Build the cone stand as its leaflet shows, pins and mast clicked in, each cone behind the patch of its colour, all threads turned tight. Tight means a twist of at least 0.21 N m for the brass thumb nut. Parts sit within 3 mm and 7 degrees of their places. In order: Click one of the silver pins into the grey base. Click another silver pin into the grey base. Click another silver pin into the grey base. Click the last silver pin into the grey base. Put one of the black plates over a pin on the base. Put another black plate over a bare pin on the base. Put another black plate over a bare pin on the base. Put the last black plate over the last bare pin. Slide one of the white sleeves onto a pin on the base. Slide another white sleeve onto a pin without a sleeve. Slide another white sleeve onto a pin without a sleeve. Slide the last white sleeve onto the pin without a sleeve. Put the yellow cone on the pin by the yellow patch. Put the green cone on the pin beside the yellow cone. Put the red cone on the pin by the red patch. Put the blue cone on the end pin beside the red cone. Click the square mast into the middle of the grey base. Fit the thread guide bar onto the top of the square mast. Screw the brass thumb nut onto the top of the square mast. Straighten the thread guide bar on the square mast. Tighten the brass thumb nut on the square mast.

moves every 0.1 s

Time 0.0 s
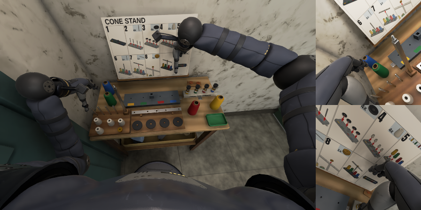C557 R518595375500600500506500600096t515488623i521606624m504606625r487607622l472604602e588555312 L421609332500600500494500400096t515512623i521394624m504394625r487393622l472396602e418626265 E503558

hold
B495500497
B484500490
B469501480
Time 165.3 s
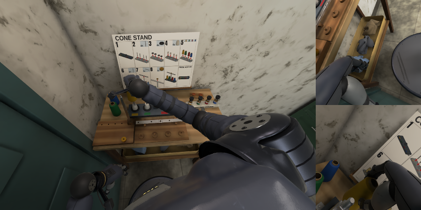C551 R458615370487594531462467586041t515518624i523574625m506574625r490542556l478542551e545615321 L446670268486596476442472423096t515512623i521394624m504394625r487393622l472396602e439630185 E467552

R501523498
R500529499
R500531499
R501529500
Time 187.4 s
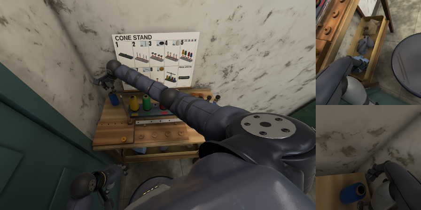C551 R422632387501600500419501559056t515511625i524582626m506582625r490540566l479540559e510593334 L446670268486596476442472423096t515512623i521394624m504394625r487393622l472396602e439630185 E467552

hold
hold
R499503499t500502500i500499500m500499500
R498507498t500508499i499496499m500496499r500500499l500500499
R498513498t500502500i500498500m500498500r500501500l500499500
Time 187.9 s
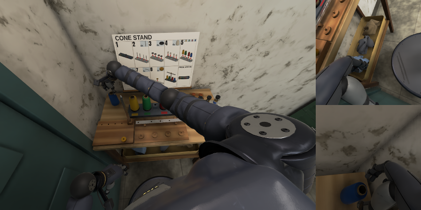C551 R422633387501600500419501559054t515512625i524582626m506581625r490540566l479540559e510593333 L446670268486596476442472423096t515512623i521394624m504394625r487393622l472396602e439630185 E467552

R499517498t500508499i500495500m500495499r500500498l500500499
R499519499t500498500i500500501m500500501r500500501l500500501
R499517500m500501500r500500501
R500513500i500502500r500500501
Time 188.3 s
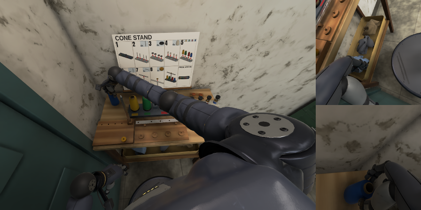C551 R421641386501600499419501559048t515516624i524579626m506579625r490540566l479539560e509595331 L446670268486596476442472423096t515512623i521394624m504394625r487393622l472396602e439630185 E467552

R500510499
hold
hold
hold
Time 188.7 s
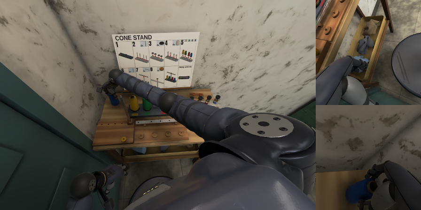C551 R421644386501600500419501559050t515514624i524580626m506580625r490540566l479539560e509596331 L446670268486596476442472423096t515512623i521394624m504394625r487393622l472396602e439630185 E467552

hold
Rt500505500i500496500m500496500
Ri500495500
Rt500505500i500495500m500495500
Rt500499500i500494500m500496500
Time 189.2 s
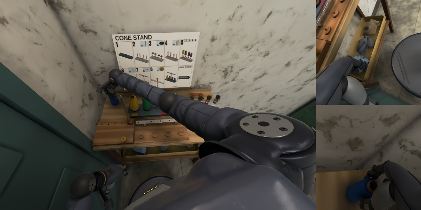C551 R421644386501600500419501559042t515518624i524575626m506576625r490540566l479539560e509596331 L446670268486596476442472423096t515512623i521394624m504394625r487393622l472396602e439630185 E467552

Ri500499500m500496500
Rt500506499i500498499m500499499r500500499l500500499
Rt501515498i499496499m500498499r500500497l500500497
Rt501520496i499492498m500495498l501500497
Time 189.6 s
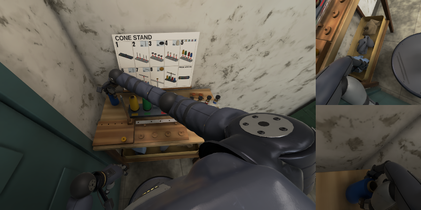C551 R421644386501600500419501559040t515520624i524574625m506574625r490540564l478539558e509596331 L446670268486596476442472423096t515512623i521394624m504394625r487393622l472396602e439630185 E467552

R500499500t501517497r500500497
R500491500i499489498m500492498r500500497l501501498
R500480498r500500497l501500498
R501466490r500500497l500500498e510495508
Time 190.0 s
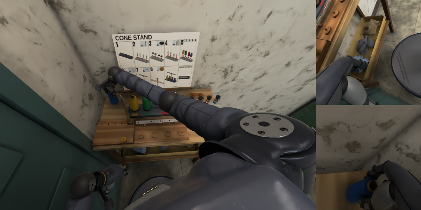C551 R421638385501600500419501559039t515520624i524574625m506574625r490540561l479540555e509595331 L446670268486596476442472423096t515512623i521394624m504394625r487393622l472396602e439630185 E467552

R503458481t502517497r500500497l500500498
R509454476500501500500
R515454475500503500500i499491498r500501497l500501498
R522456476500506500500
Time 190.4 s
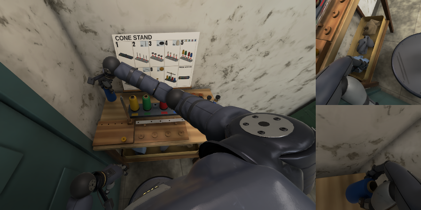C551 R426619375500600500421500561039t515520624i524573625m506573625r490541558l479540553e516595334 L446670268486596476442472423096t515512623i521394624m504394625r487393622l472396602e439630185 E467552

R529459477499508500500
R537463480499511500500r499501499l500501499
R542467484499513499500
R547473488500515499500
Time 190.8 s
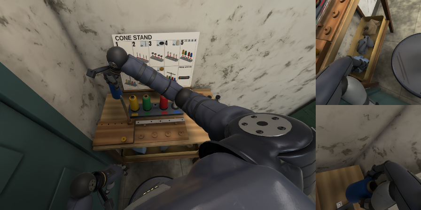C551 R439605368500600500430500572039t515520624i524574625m506573625r490542557l478541552e525596337 L446670268486596476442472423096t515512623i521394624m504394625r487393622l472396602e439630185 E467552

R550479491500517499500r500502499
R553484495499518500500
R555488498499518500500
R556493501499519499500
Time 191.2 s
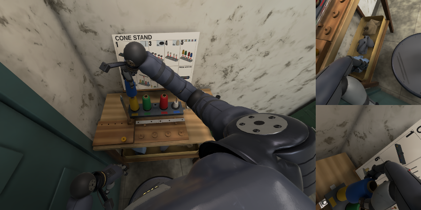C551 R461598365499600500451499587039t515520624i524574625m506573625r490543556l478542551e538598337 L446670268486596476442472423096t515512623i521394624m504394625r487393622l472396602e439630185 E467552

R556496503500519499500e541496501
R556500505500518499500e553485504
R556502506500517499500e560476504
R555505507499516500500e563471500
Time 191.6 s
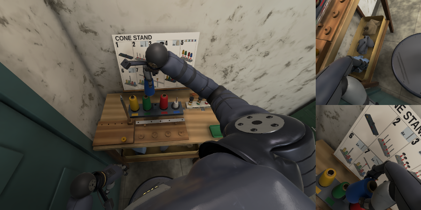C551 R485598367500600501475499597039t515520624i524574625m506573625r490543556l478542551e559593337 L446670268486596476442472423096t515512623i521394624m504394625r487393622l472396602e439630185 E467552

R554507509499515500500e561472493
R554511510499513500500
R553513511500512500500
R551516511500511499500
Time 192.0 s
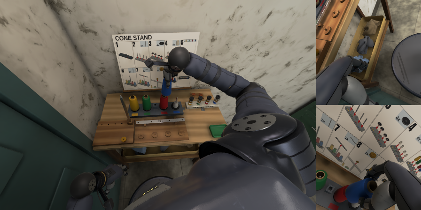C551 R511603372499600500497500600039t515520624i524574625m506573625r490543556l478542551e584583331 L446670268486596476442472423096t515512623i521394624m504394625r487393622l472396602e439630185 E467552

R548519512500511499500
R537521510500509500500
R525519507500507500500
R512512503
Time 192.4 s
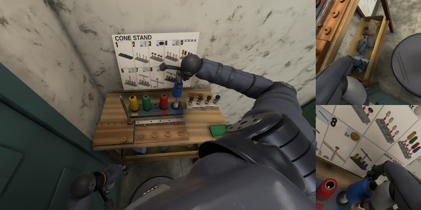C551 R524611375500600500509500600039t515520624i524574625m506573625r490543556l478542551e598576323 L446670268486596476442472423096t515512623i521394624m504394625r487393622l472396602e439630185 E467552

R503504501
hold
R500499500500501500500
hold
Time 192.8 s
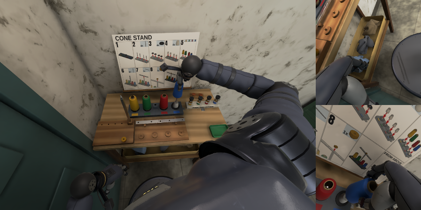C551 R525612375500600500510500599039t515520624i524574625m506573625r490543556l478542551e599575322 L446670268486596476442472423096t515512623i521394624m504394625r487393622l472396602e439630185 E467552

hold
R500505499
R500511499499500499500
R500518499
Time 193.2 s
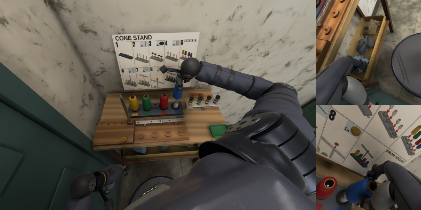C551 R525616375500600499511501599039t515520624i524574625m506573625r490543556l478542551e598576322 L446670268486596476442472423096t515512623i521394624m504394625r487393622l472396602e439630185 E467552

R500523499499500500500
R500529499
R500531500e501507496
R500530500
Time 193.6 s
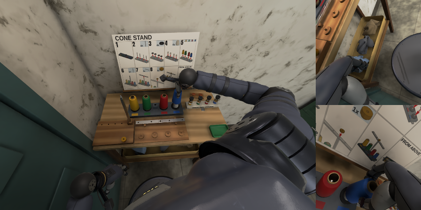C551 R525628375500600498511502599039t515520624i524574625m506573625r490543556l478542551e598579321 L446670268486596476442472423096t515512623i521394624m504394625r487393622l472396602e439630185 E467552

R500525500
R500520499
R500514499
hold
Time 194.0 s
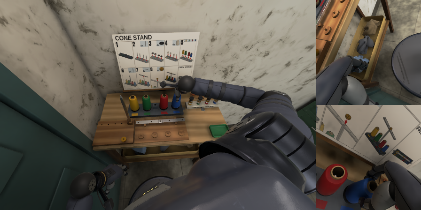C551 R525636375500600498511502599039t515520624i524574625m506573625r490543556l478542551e598582319 L446670268486596476442472423096t515512623i521394624m504394625r487393622l472396602e439630185 E467552

R500501500
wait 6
Rt501509498i499495499m500497499
R500500500t500501500i500499500m500499500
Rt500498500i500501500m500501500
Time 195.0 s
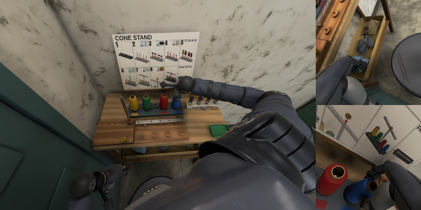C551 R525636375500600498511502599040t515519624i524574625m506574625r490543556l478542551e598583319 L446670268486596476442472423096t515512623i521394624m504394625r487393622l472396602e439630185 E467552

R500497500t500498500i500503500m500503500
R499488500t500497500i500504500m500504500
R499479500t500493500i500507500m500507500r500499502l500499502
R500476499t500494500i500505500r500496503l500498504
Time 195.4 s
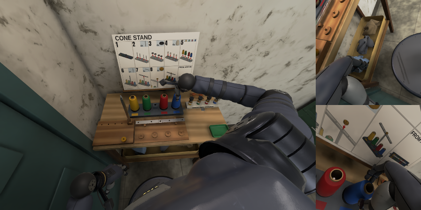C551 R525631375500600498511501599049t515515625i524579625m506579625r490543556l478541552e598581320 L446670268486596476442472423096t515512623i521394624m504394625r487393622l472396602e439630185 E467552

R500478499r500499505l500499503
R500486500t500499500i500501500r500499503l501498503
Rr500500502l501498503
Rr500501504l501499503
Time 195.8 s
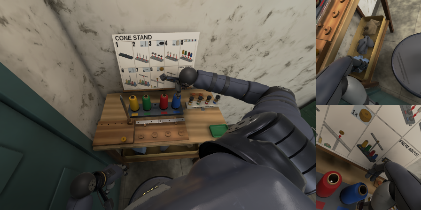C551 R525625375500600498511502599056t515511624i524582625m506582625r490541561l478539556e598579321 L446670268486596476442472423096t515512623i521394624m504394625r487393622l472396602e439630185 E467552

Rr500501504
hold
Rl500500501
R500498500r500499501 L500499500
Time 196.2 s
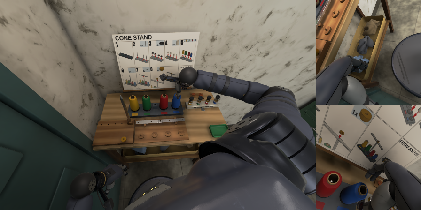C551 R525625375500600498511502599056t515511624i524582625m506582625r490541565l479539559e598579321 L446670268486596476442472423096t515512623i521394624m504394625r487393622l472396602e439630185 E467552

R500494500l500500501e501492501 L500494500e500494500
R500488500r500499501e501485500 L500488500e500487500
R500482500e500481500 L500482500e500481500
R500477499e500479500 L500477499e500479500
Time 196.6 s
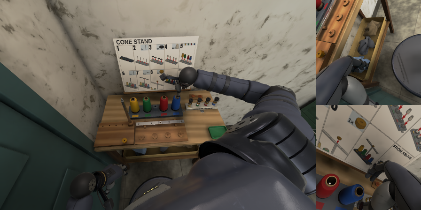C551 R525625375500600498511502599056t515511624i524582625m506582625r490540566l478539559e598578321 L446670268486596476442472423096t515512623i521394624m504394625r487393622l472396602e439630185 E467552

R500473499e500477501 L500472500e499479501
R500475500e500478501 L500475500e499479501
R500479500e500479500 L500479500e500479500
R500480500e500479500 L500480500e500479500
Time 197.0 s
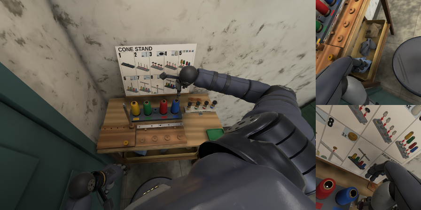C551 R525624375500600498511502599056t515511624i524582625m506582625r490540566l478539559e598578321 L446668268486596476442472423096t515512623i521394624m504394625r487393622l472396602e439630186 E467552

R500479500e500479500 L500479500e500479500
R500479500e500479500 L500479500e500479500
R500479500e500479500 L500479500e500479500
R500480500e500479500 L500480500e500479500
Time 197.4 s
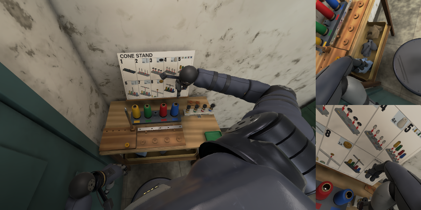C551 R525624375500600498511502599056t515511624i524582625m506582625r490540566l478539559e598579321 L446668268486596476442472423096t515512623i521394624m504394625r487393622l472396602e439631186 E467552

R500479500e500479500 L500479500e500479500
R500478500e500479500 L500479500e500479500
R500479500e500479500 L500479500e500479500
R500480499e500479500 L500480500e500479500
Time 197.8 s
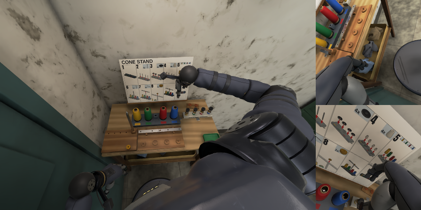C551 R525624375500600498511502599056t515511624i524582625m506582625r490540566l478539559e598579321 L446668268486596476442472423096t515512623i521394624m504394625r487393622l472396602e439631186 E467552

R500481500e500480500 L500481500e500479499
R500484500e500481499 L500484499e501479499
R500490500e500486499 L500489499e501483498
R500496499
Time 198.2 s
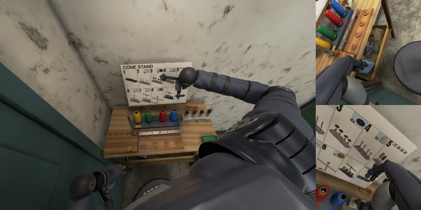C551 R525625375500600498511502599056t515511624i524582625m506582625r490540566l478539559e598578321 L446670268486596476442472423096t515512623i521394624m504394625r487393622l472396602e439630185 E467552

hold
hold
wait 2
Ri500501500
Rt500497500i499505501m499494498
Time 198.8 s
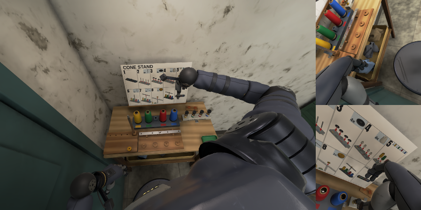C551 R525625375500600498511502599056t515511624i524582625m506582625r490540566l478539559e598578321 L446670268486596476442472423096t515512623i521394624m504394625r487393622l472396602e439630185 E467552

Rt500490501i496512501m499479488
Rt500482500i494518500m499467470
Rt500481498i493517497m500470458
Rm501484468
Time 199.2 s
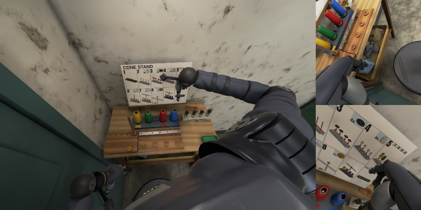C551 R525625375500600498511502599067t515492624i517602625m505545587r490540566l478539559e599578321 L446670268486596476442472423096t515512623i521394624m504394625r487393622l472396602e439630185 E467552

hold
Rm501499494
Rt500499500m500500495
hold
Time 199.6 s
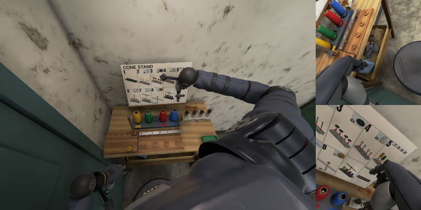C551 R525625375500600498511502599069t515488623i516601625m506543575r490540566l478539559e599578321 L446670268486596476442472423096t515512623i521394624m504394625r487393622l472396602e439630185 E467552

hold
hold
R497494499500495500500t500505501i499495500
R493490497500490500500t500511501i499489500
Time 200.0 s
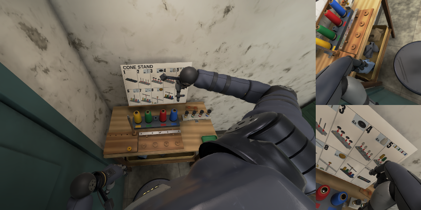C551 R525624375500600498506502600064t515491624i515596626m506543574r490540566l478539559e599578321 L446670268486596476442472423096t515512623i521394624m504394625r487393622l472396602e439630185 E467552

R487491493500485500500t500512501
R481496490500482500500t500513500i500495498
R477500489500481500500t500512500i500492499
R476502489500481500500t500512500i500488500
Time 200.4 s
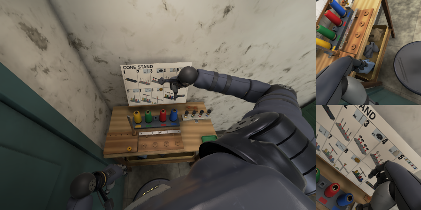C551 R516623371501600499480502598042t515508624i515585625m506543574r490540566l478539559e598577322 L446670268486596476442472423096t515512623i521394624m504394625r487393622l472396602e439630185 E467552

R476502489500481500500t500512500i500487500
R476502489500481501500t500511500i500488500
R477503489500481501500t500509500i500495500
R477503489500481501500t500508500i500495500
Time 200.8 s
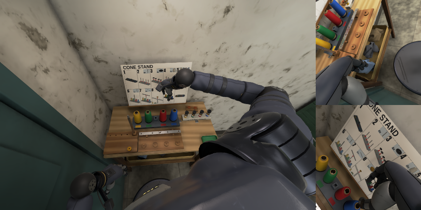C551 R506624366501600499453501588023t515520624i515573625m506543574r490540566l478539559e596580323 L446670268486596476442472423096t515512623i521394624m504394625r487393622l472396602e439630185 E467552

R476503489500481500500t501500500
R475502489500481500500t501505499i501489499m500501498r500500498l501501499
R475502489500481501500t500501500i500498500m500501500r499500500l500501500
R475502489500481501500t500509499i501494499m500500499r500500499l500500499
